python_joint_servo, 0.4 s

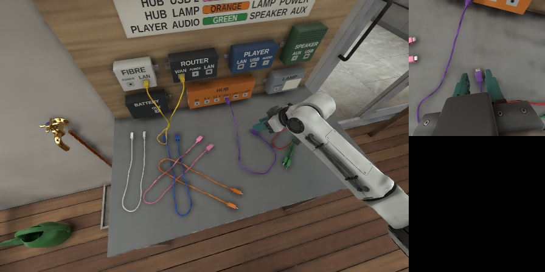R joints 82 44 -94 109 49 -68 -7, 845 -136 69, 47 28 -84, 51 -86 0, 34. Torso joints 494. Base. Head -14 57. Camera 510 178 602, 53 -13 -84, -24 -97 0
arm.servo_j([1.436, 0.766, -1.642, 1.900, 0.847, -1.182, -0.121])
arm.gripper.move(0.034)
torso.move(0.494)
base.move(0.000, 0.000, 0.000)
head.move(-0.244, 0.995)

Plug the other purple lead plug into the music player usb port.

arm.servo_j([1.440, 0.728, -1.690, 1.807, 0.817, -1.102, -0.160])
arm.gripper.move(0.029)
